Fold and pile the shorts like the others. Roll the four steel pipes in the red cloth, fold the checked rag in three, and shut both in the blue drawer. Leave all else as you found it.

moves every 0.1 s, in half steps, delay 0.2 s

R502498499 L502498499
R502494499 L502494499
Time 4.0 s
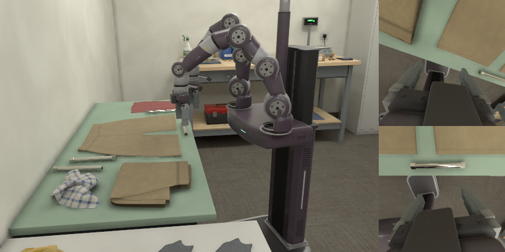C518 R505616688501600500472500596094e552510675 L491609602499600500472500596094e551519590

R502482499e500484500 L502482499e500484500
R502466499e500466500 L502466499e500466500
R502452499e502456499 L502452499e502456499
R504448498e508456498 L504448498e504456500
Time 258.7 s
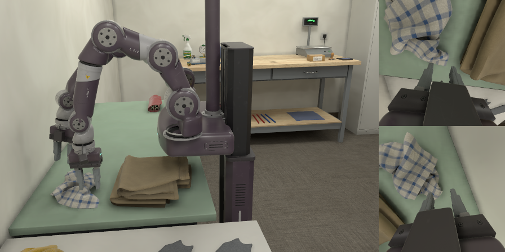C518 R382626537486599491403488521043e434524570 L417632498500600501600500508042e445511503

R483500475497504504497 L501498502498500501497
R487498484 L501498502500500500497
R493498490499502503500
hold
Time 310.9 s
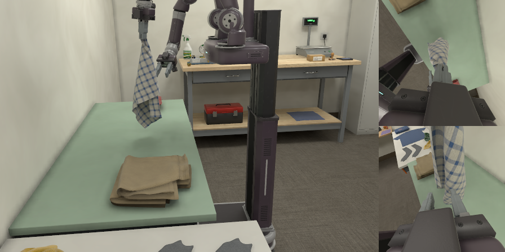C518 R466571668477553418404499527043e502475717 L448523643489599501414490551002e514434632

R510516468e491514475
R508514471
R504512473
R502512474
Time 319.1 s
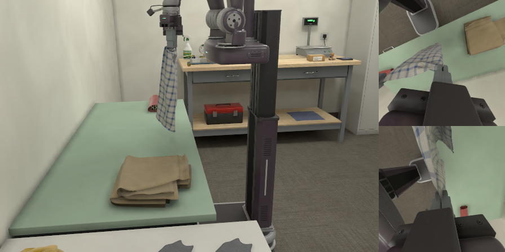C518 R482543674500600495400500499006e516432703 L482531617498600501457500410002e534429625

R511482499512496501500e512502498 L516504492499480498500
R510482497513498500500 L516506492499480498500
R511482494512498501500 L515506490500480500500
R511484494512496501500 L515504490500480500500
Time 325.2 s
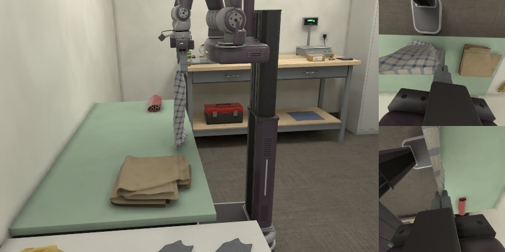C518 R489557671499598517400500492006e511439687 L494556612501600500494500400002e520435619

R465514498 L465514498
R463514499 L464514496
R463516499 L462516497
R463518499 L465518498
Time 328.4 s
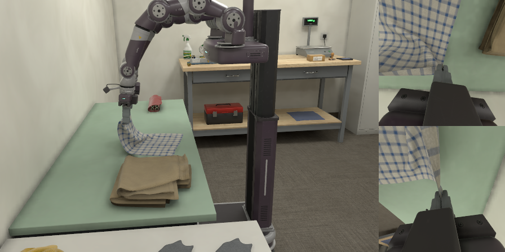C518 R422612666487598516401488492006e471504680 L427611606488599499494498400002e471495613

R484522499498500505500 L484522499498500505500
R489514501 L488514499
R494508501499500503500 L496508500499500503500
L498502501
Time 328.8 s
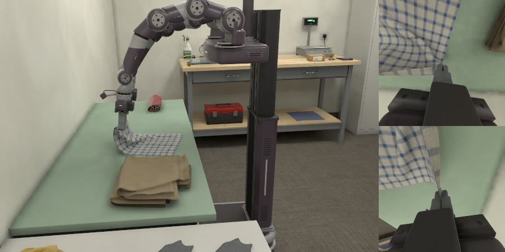C518 R417618665483597516402484492006e471513680 L422617606484599499494498400002e470503613

R501498502
hold
hold
hold
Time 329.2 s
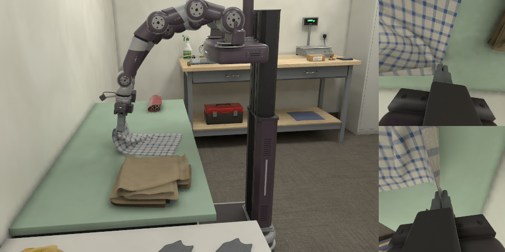C518 R416619665482597516402483492006e471516681 L421619606483599499494498400002e470505613

hold
hold
R502496504
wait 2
R504498503
B501500500
B507500500
B519500500
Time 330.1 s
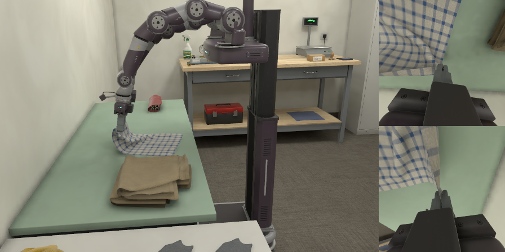C518 R416619665482597516402483492006e471515681 L421618606483599499494498400002e470505613

B532500500
B542501500
B547501500
R496502502500500500500 B547500500
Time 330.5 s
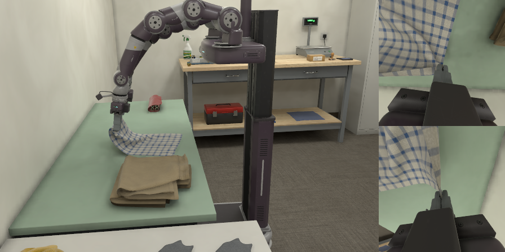C518 R410618665481597516402482492006e463516680 L415618605482598499494497400003e463505613

B543500500
B535500500
B523500500
hold
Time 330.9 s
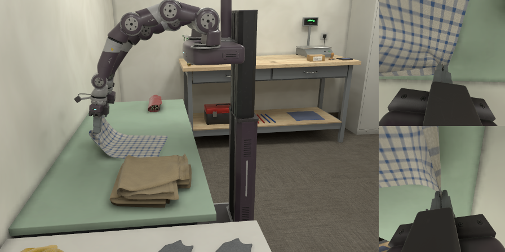C518 R388620663482597516402483492006e443515678 L392619604483599499494498400003e443505611

hold
hold
hold
hold
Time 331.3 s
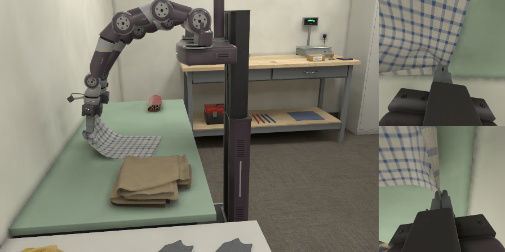C518 R383619663482597516402483492006e438514678 L388619603483599499494498400002e437504611

hold
hold
hold
hold
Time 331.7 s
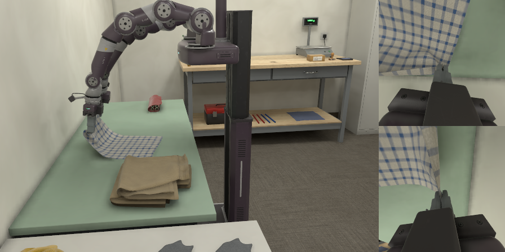C518 R383619663482597516402483492006e438515678 L388619603483599499494498400003e437505611

hold
hold
hold
hold
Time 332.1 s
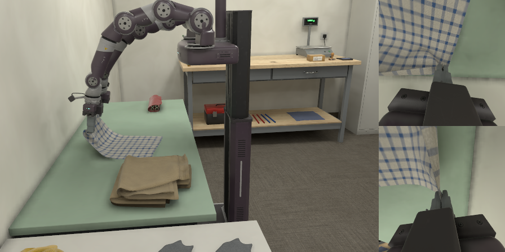C518 R383619663481597516402483492006e438515678 L388618603483599499494498400003e437505611

L501496502
R504496503e498502501 Le500502500
Re497500499 Le501504502
Re497500499 Le503504501
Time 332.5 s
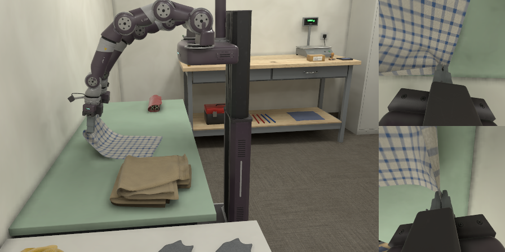C518 R383619663482597516402483492006e438515678 L388618603483599499494498400002e437505611

Re497502499 Le500504500
hold
Re498504501 Le500504500
Re498504501 L503496501e503504501
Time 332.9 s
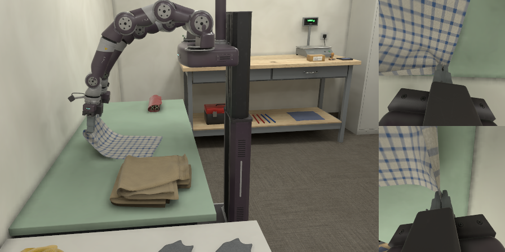C518 R383619663481597516402483492006e437514678 L388618603483599499494497400002e437505611

Re498504501 Le502504499
R501496502e498504501 Le500504500
Re498504501 Le500504500
Re498504501 Le500504500
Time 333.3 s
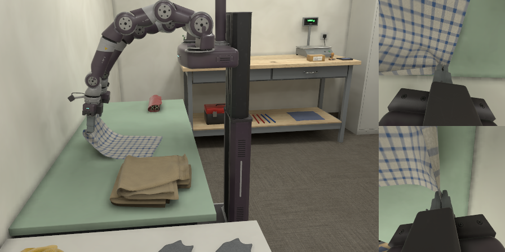C518 R383619663482597516402483492006e437514678 L388618603483598499494497400002e438505611

hold
hold
R504498503
hold
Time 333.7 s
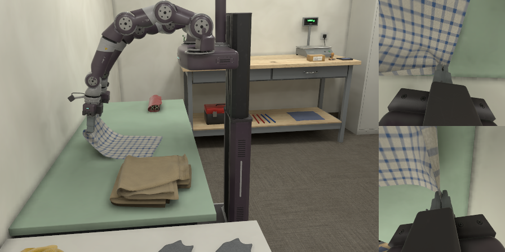C518 R383619663482597516402483492006e437514678 L388618603483599499494498400002e438505611

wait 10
R505498502500502500500 L503498501500502500500
R508500503498504501500 L504500503498504501500
R513502502499506503500 L504502503499506503500
R517504502499508503500 L504504503499508503500
R520506503500510504500 L503506501500510504500
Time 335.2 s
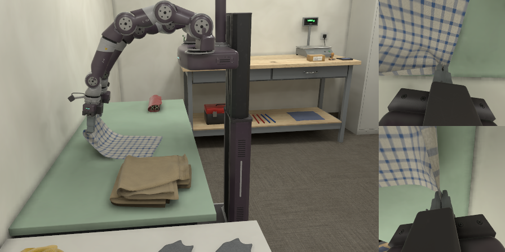C518 R384619663482597516402483493006e437514677 L388618603483599499493497400002e438505611

R524506503500510504500 L503506501500510504500
R526506502498510505500 L505506502500510504500
R527508504500510504500 L506508503499510507500
R527508504500510504500 L506508503499508507500
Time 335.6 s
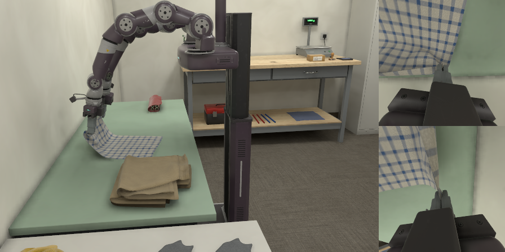C518 R388621663480596517402480500006e438512676 L388620604480598500486497401002e438506610

R526508502500508504500 L507508501501506506500
R523508501501506506500 L510506502501506506500
R526508502501504506500 L512506501499504507500
R530506500500502509500 L518506500500502509500
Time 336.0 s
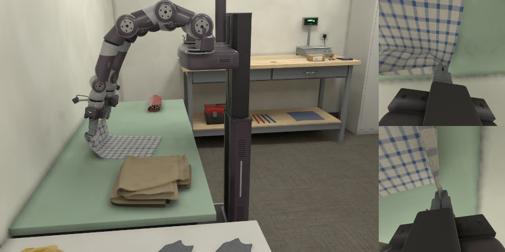C518 R393623663478596519403476507006e440511674 L389622604476597502480497402002e439508610

R531506499501502511500 L524506499501502511500
R531506499499502512500 L529504499499502512500
R531506499499502512500 L530506498499502512500
R531508499500502513500 L535508498500502513500
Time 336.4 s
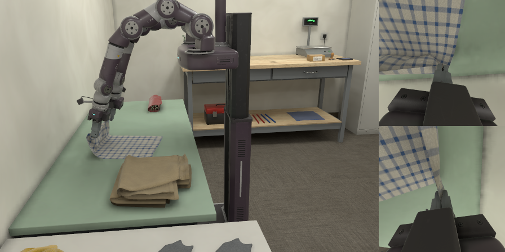C518 R398625663472594520405470509006e443510671 L392624603470595503478496403002e445510609

R531508499500502513500 L536510499502502512500
R530508498500502513500 L534510500502502512500
R529510499502502512500 L532512501501502511500e553528506
R527512500502500512500 L530512502501500511500e538518503
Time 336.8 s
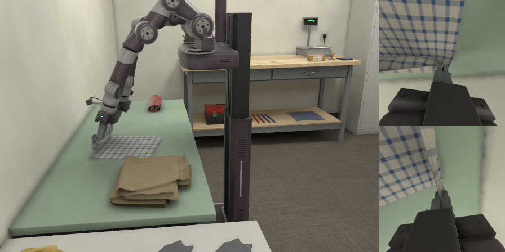C518 R405627662464591521408461510006e447511667 L398626602461592504477494403002e459516610

R527512500499500512500 L528514501501500511500e521512496
R527516500499500512500 L527516500500500513500e511510490
R529518499502500512500 L530518500500500513500e505510488
R530520500502500512500 L529520499500500513500e503512489
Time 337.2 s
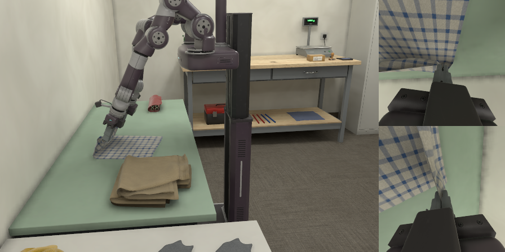C518 R410630661456587522412453510006e453514664 L405629602454588506477494403002e468520610

R527520500500500513500 L526520498500500513500e502518487
R525520500501500511500 L524518499499500512500
R521518501500500509500 L522518500500500509500e510520493
R519518501500500509500 L519516501500500509500
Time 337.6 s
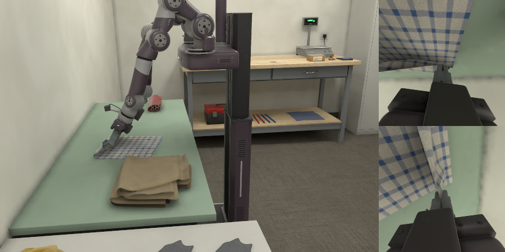C518 R416634660448582523417445509006e459520661 L410633601445583506477492403002e469523608

R516516501499500507500 L516514501499500507500
R516516501501500506500 L514514502501500506500
R513516500501500506500 L514516502501500506500
R513514500500500504500e511516499 L513514500501500506500e492516489
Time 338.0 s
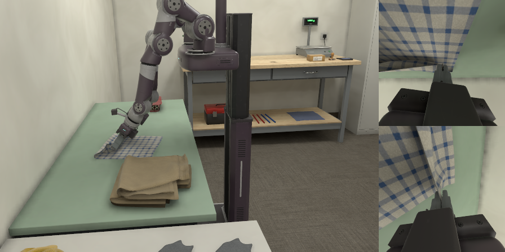C518 R420638660443579524421440509006e464526660 L414637601440580506478491403002e472527607

R512512501500500504500 L512512501500500504500
R508510503500500504500 L510508502499500503500
R506506503 L507506501499500503500
R505502502 Le492502493
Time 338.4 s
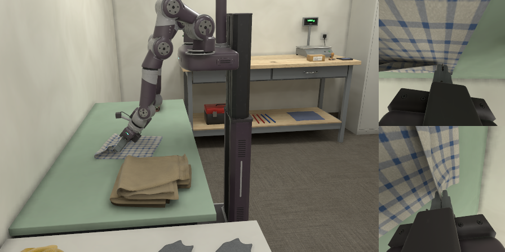C518 R422642660440576524423437509006e467530659 L416641600437577507478491403002e472530605

hold
hold
hold
hold
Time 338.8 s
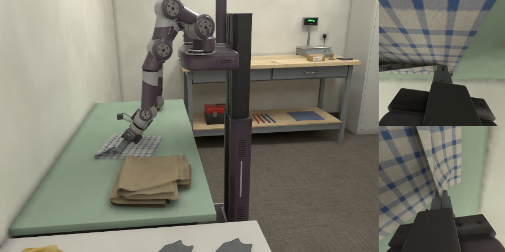C518 R423643660439576524424436509006e468532659 L417642600436577507478491403002e471531604

L501498502503496501500
L501498502504494500500e491498496
L502498504511488499500
L504498503515482499500
L503498501517478498500
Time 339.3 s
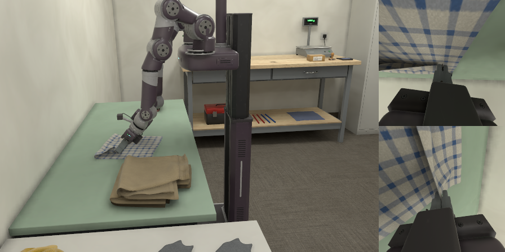C518 R423643660439576524424436509006e468532659 L417642600436576507481493402002e470531604

L503498501520476499500
L503498501521472498500
R502500504 L503498501521472498500
L501498502521472498500
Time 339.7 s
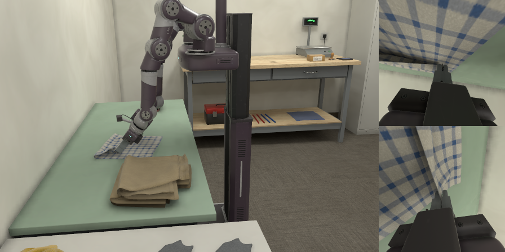C518 R423643660439576524424436509006e468532659 L417642600436576507496506400002e469531603

L501498502521474498500
L503498501521474498500
L503498501521474498500
L503500501523472497500
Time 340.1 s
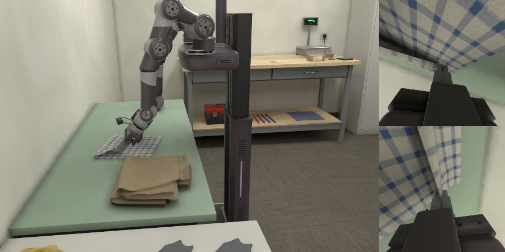C518 R423643660439576524424436509006e468532659 L417642600436576507516522404002e468531602

L503500501521472498500
R502500504501500502500 L503498501521474496500
L503498501521474496500
L502498499521474498500
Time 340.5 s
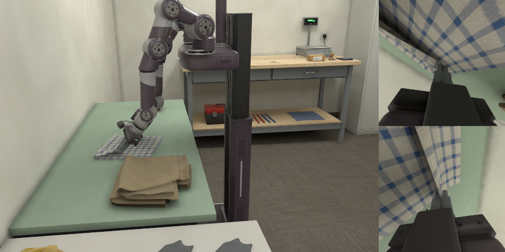C518 R423643660439576524424436509006e468532659 L418642600436576507535537414002e467531601

L504498500521472498500
L503498501521472498500
L500498500521472498500
R502500504 L503500501521474498500
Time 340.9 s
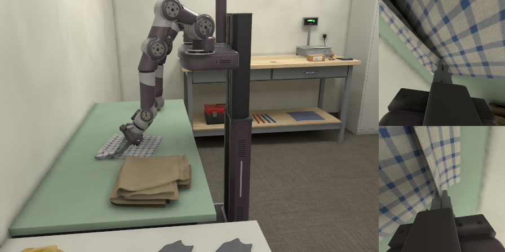C518 R423643660439575524424435508006e468532659 L418642600437577507552549430002e466530601

L503500501521474498500
L503498501521472498500
L503498501521474498500
L503498501520476499500
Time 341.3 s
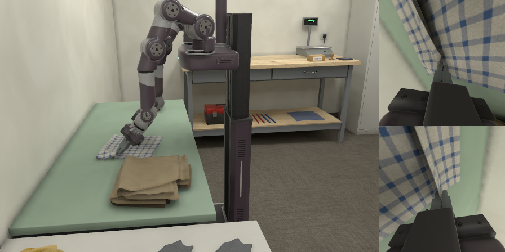C518 R423643660439575524424435508006e468533659 L418643600436577507565558451002e465530600

L503498501515480499500
L502498499511484499500
L502498499506490499500
L503498501504494500500
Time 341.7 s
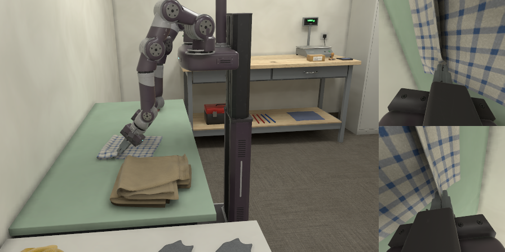C518 R423643660439575525424435508006e468533659 L418643599436577507572563472002e464530599

hold
hold
hold
L501498502
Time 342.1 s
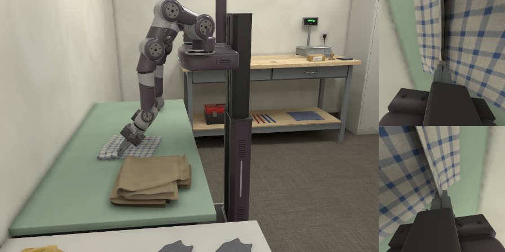C518 R423643660439575524424435508006e468533659 L418643599436577507574564478002e464530599

L499498503
L496498502
R499498503 L492498502
R498498501 L487498505
R498498501 L487498505
L490498503
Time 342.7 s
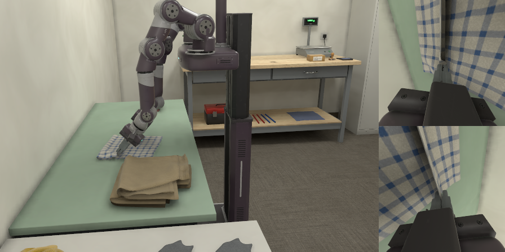C518 R423643660439575525424435508006e468533659 L417643599436577507574564478002e463530599

R501498502500500500505 L495498503500500500510
L499498503500500500506
R501498502
hold
